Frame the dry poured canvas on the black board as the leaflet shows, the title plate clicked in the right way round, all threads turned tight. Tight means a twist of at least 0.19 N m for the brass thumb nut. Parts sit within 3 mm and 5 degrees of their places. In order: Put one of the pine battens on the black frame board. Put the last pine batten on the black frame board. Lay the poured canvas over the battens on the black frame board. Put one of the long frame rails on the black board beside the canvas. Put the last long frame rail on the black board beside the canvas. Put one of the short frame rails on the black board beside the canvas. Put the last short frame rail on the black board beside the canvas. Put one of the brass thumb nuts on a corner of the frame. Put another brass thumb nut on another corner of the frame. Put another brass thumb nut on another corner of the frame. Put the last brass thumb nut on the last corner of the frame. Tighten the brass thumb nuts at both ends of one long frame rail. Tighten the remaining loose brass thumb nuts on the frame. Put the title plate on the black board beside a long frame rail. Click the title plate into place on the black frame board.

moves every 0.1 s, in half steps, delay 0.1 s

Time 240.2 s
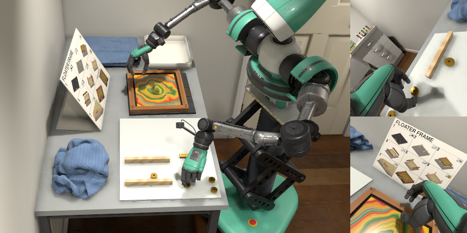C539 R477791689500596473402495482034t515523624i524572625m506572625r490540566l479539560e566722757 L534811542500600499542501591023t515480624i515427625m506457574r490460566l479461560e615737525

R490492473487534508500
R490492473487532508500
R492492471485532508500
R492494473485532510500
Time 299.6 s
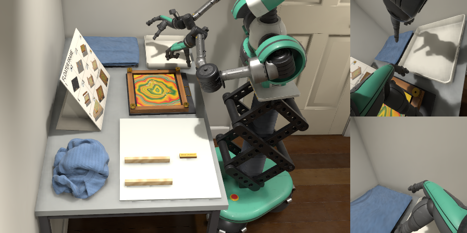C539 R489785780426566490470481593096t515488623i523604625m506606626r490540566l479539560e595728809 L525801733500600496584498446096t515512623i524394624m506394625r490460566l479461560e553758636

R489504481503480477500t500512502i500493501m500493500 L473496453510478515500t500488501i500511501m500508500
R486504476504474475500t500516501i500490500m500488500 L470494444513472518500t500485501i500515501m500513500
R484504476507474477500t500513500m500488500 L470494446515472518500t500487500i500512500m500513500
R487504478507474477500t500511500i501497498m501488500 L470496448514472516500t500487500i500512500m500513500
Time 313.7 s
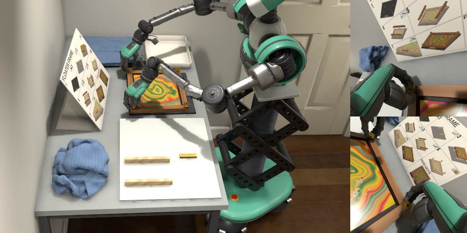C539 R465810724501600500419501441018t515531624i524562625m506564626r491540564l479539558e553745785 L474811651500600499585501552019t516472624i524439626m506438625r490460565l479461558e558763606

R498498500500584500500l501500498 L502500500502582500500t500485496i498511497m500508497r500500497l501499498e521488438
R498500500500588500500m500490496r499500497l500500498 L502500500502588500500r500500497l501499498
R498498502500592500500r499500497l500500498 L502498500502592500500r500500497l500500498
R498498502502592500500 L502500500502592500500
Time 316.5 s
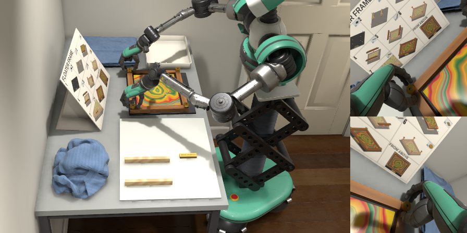C539 R465810724501600500400501496031t515524624i524569625m506570625r490540566l478539560e552747782 L474811651500600500600500496031t515477624i523431625m506430625r490460566l479461560e563763594

R498496502498420500500 L500498500498420498500
R498496502498422502500 L500500500500422498500e473498567
R498498500498424502500t500501500 L500502500500422498500t500499500
R498500500498420500500t500505500i499495500m500496500 L500500500498418498500t500495500i500505500m500504500e471484581
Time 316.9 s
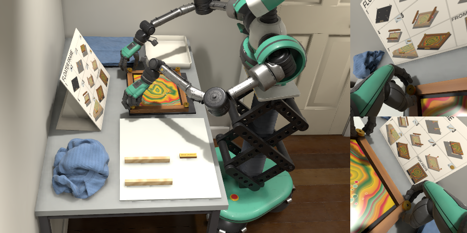C539 R465810725501600500421501439031t515524624i524569625m506570625r490540566l478539560e553745785 L474811651499600500584501554031t515477624i523431625m506430625r490460566l479461560e559764607

R500500500500414500500 L500500500497414496500t500495500
R500498498498432500500t500505500i500495500m500496500 L502500500498434498500t500495500i500505500m500504500
Rt500505500i500495500m500496500 L504500501500470498500t501500500i500505500m500504500
R502498498500514500500t500499500i500495500m500496500 L502498498500514498500t500501500i500505500m500504500
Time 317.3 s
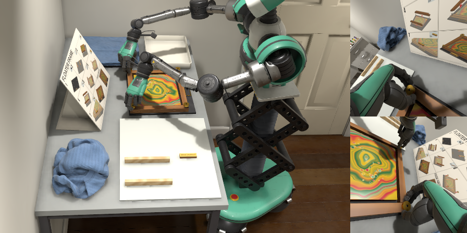C539 R465810725501600499465500406022t515528624i524565625m506566625r490540566l478539560e547749777 L473811651499600499542501591023t515473625i523435625m506434625r490460566l479461560e553761624

R502498500502556500500i500499500m500496500e524482539 L502498498500554500500i500506500m500505500
R502500502502578500500t501507498i500499499m500499499 L504500499500576500500t500496499i500502499m500500499
R502500502500580502500t501513497i499496498m500496498r500500497l501500497 L504500501500580500500t500490498i500503499m500501499r500500498l500500498
R500500500500576502500t502516496i499493498m500494497 L503500504500578500500t501485496i499506497m500502498r500500497e521502422
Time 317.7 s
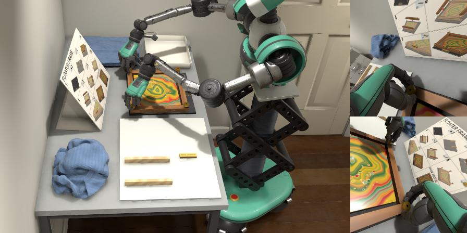C539 R465810724501600500438501422021t515528624i524563625m506564626r490540566l478539560e551746782 L474810651500600499568501574021t515474625i524438626m506438625r490460566l479461560e556763614

R500498500500576500500t502514496m500493497r500500497 L500500502500576500500t501486496i498508497m500505498r500500497l501500497
R500500500500576500500i498492498r500500497l501500497 L500498500502576500500i498509497m500506498r500500497
R498500500500580500500 L500498500502580500500r500500497l501499497
R498498500500588500500r500500497 L502498500502586500500r500500497e519484449
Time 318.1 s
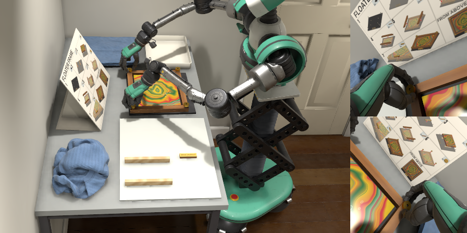C539 R465810724501600500405501468018t515531624i524562625m506564625r491540562l479539556e553744785 L474811651500600499597500524017t516470624i524438625m506437624r490460562l479461557e561763599

R498498500500592500500r500500497l500500498 L502498500502590500500r500500497l500500498
R498498500500592502500 L502498500500592500500r500499497l500500498
R498498502500592502500 L502498500500590500500
R498498502500590500500i499493498r499501498l500501498 L500498498502588500500t500488497l500499498
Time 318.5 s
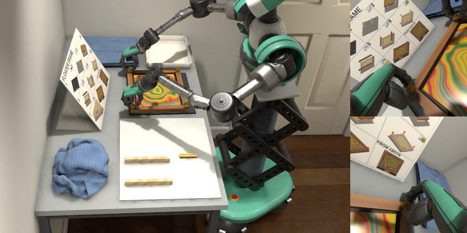C539 R465810724500600499406501533018t515530624i524562625m506564625r491540559l479539553e548747777 L474811651500600498591499459017t516470624i524438626m506437625r491460559l479460554e563760591

R498500502502588498500 L500498498502588500500r499499498
R500500502502590498500e464508416 L500500498500590500500
R500500502502572500500t501507498i499497499m500497499 L502500500502572500500t500494499i499505499m500503499r500499500
R500500500502538500500t500501500i499500500m500501500r501499501l500499501 L502498500502538500500t500500499i500501500m500499500r501501501l500500501
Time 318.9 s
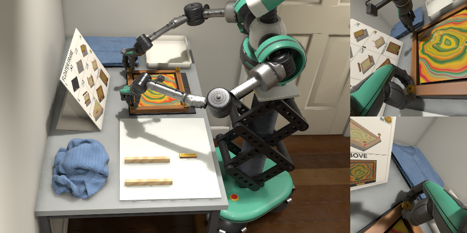C539 R464810725500600499447501585018t515530624i524562625m506563625r490541557l479540552e540750762 L474811651500600498547499412017t516470624i524438626m506437625r490459557l479459552e559758597

R502498500500490500500t500499500i500501500 L502498500500492498500t500501500i500499500
R502498500500444500500t500499500i500502500m500502500r500500501 L502500500498446498500t500501500i500498500m500498500
R502498502500418500500t500498500i500502500m500502500 L502500500498418498500t500502500m500498500
R502500500500410500500t500498500i500503500m500503500e534484580 L502500502500410500500t500503500i499498500m500497500e531514461
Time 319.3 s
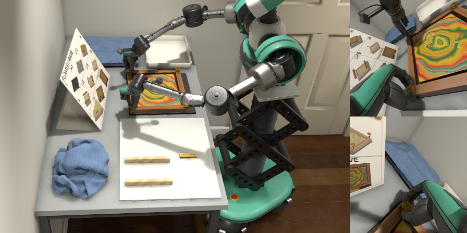C539 R464810725500600500445500584022t515528624i524563625m506565625r491540558l478539553e540750762 L474811651500600499549499413021t516472624i524435626m506436625r491460558l478459553e559758596

R502500500498408500500t500496500i500506500m500503500r500500502l501500502 L500500502502410500500t499504500i499494499m500496500r499500503l500500502
R502500500498408500500t500496500m500503500l500500502 L500498502502408500500i500495499r499500504
R502498500498406500500t500498500r500501504l500500504 L500498502500406500500r500501504l501502503
R502498500498406500500r500500504e533484548 L498498502498406500500r500500502l501502503
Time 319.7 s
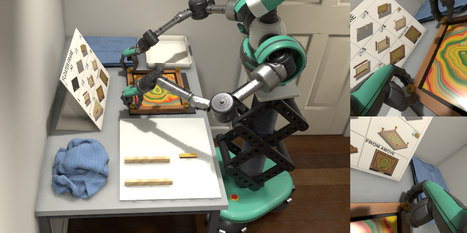C539 R465810725500600500405500531030t515524624i524569625m506569625r490540560l479539554e548747778 L474811651501600499592499462029t515475624i523430625m506431625r490460560l478460554e564761591

R502498500498408500500r500499503 L498500500498410500500m500499500r500500502l501501503
R502498500498414500500r500500502l500500502e513480520 L500500500500416500500i500501500r500500502l500500502
R500498500498420502500r500500502 L500500500500420498500r500500502l500500502
R498496500498424502500l500500502 L500500500498422498500r500500502
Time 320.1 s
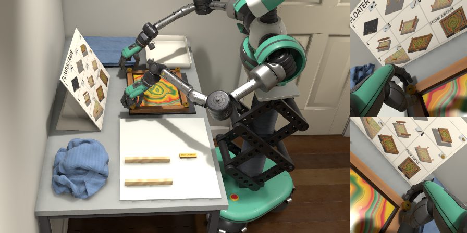C539 R465810724501600500406502465032t515523624i524570625m506570625r491540564l478539557e553744785 L474811652499600500596501527031t515476624i524430625m506430625r490460563l479461558e561764600

R498498500498426500500r500500502 L500502500498424498500e472490571
R498498500498424500500t500505500i500495500m500496500l501500501 L500500500500422498500t500496500i500504500m500504500r500500502l500500501
R498500500498416500500 L500500500500416498500
R500498498498430500500t500505500i500495500m500496500 L502500500498430498500t500496500i500504500m500504500
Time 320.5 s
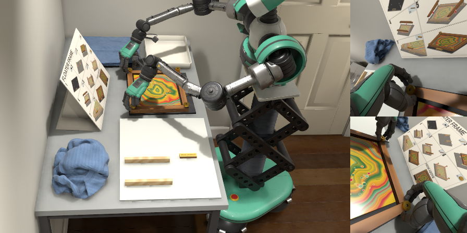C539 R465810725501600500440501420030t515524624i524569625m506569625r491540566l478539559e551746782 L473811651499600500566501575029t515475624i524431625m506431625r490460566l479461559e556763615

R502498498498464502500t500505500i500495500m500495500 L502500502498466498500t500496500i500504500m500504500
R502498500500508502500t500502500i500495500 L502500500500508498500t500499500i500504500m500504500
R502498500502552500500t500499500i500499500m500495500e522482537 L502498500500552498500t500502500i500504500m500499500
R500500500502576500500t501506498i499497499m500499499 L504498499500576500500i500504500m500499500e518514413
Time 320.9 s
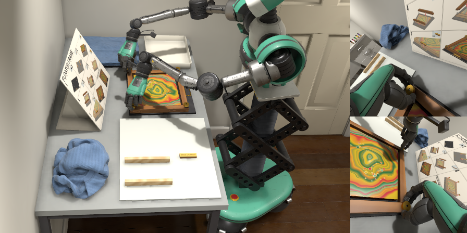C539 R465810724500600499464499407020t515528625i524563626m506564625r491540566l479539559e548748777 L473811651500600499543501590021t515472624i524437625m506435625r490460566l479461560e554761624

R500500500500580500500t502512497i499495498m500497498r500500497l500500498 L504500499500578500500i500504500
R502500500498576500500t503517495i499493497m499495497 L502500500500576500500t500496500i499501500m500501500r500500499
R502498500498574500500t503515496i499493498r500500497l501500497 L502500502502576500500t500490498i499503498m500504499r500499498l500499498
R502498498500574500500m500494498r500500497 L502500502502576500500t501486497i499506498m500506498r500500497l501500497
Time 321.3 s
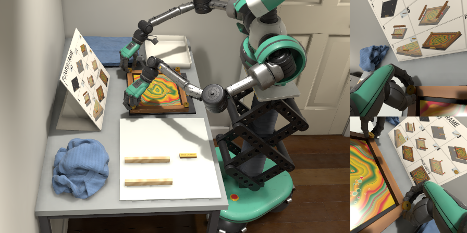C539 R465810725501600500419501441019t514530624i524563625m506564625r491540564l479539558e552743785 L474811651500600498585501553022t515474624i524438626m506435625r490460566l479461560e558763607

R500498498500580500500i498492498l501500497 L502500500502578500500t501487496i499508497m500506497r500500497l501499497e520488441
R498498498500586502500r499500497 L502500498502584500500i499509498m500507498r500500497l501499497
R498498498502590500500 L502500498502590500500t500488497r500500497
R498498498502592500500r500500497l500500498 L500498498502592500500r500500497l500500498
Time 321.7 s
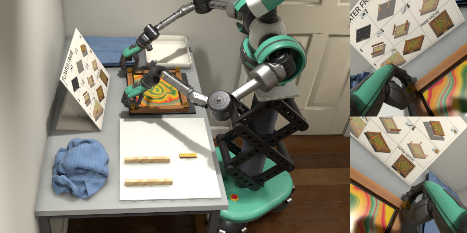C539 R465810725500600499400500496018t514530624i524563625m507563625r491540561l480539555e551743783 L474811652500600499600499496017t516470624i524439625m506436625r491460563l479460556e563762594

R498498500500592500500 L500500498502590500500t499489497i498508497r500500497l500500498
R498498500500590500500 L500500498502588500500
R498498500502590498500t504515496r500501498l500501499 L500500498502588500500r499499497l500499498
R498500500502592498500e463508414 L499500496500590500500
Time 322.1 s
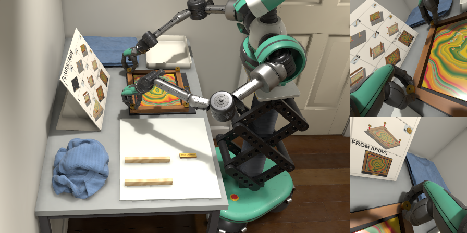C539 R465810725500600498420501560018t514529624i524562625m507563625r491540558l479539553e544747772 L474811651500600498575499434017t516470624i524439625m506436625r491460559l479460553e563759592

R500500500502578498500t502509498i499496499m500497499r500501500 L500500498502578500500t500493498i499505499m500504498r500500499l500500499
R500498500502546498500t500502500i500499500m500499500r500499501l500499501 L500500498502544500500t500499500i500501500m500501500r501501501l500501501
Rt500499500i500501500m500501500 L500498498502516500500t500501500i500499500m500499500
R500500500500504500500t501499500i500502500m500502500 Lt499501500i500499500m500498500r500500501
